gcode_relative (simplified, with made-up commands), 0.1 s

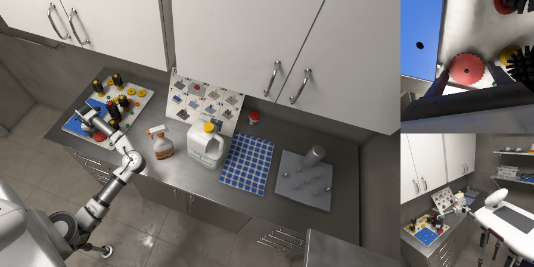R 601 400 18, 0 1 -100, 75 -66 -1, 89. Base. Camera 459 -445 1124, 41 34 -85, 67 -74 3

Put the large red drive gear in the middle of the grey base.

G91 G1 X0.0 Y0.0 Z0.0 A0.0 B0.0 C0.0 S69.0
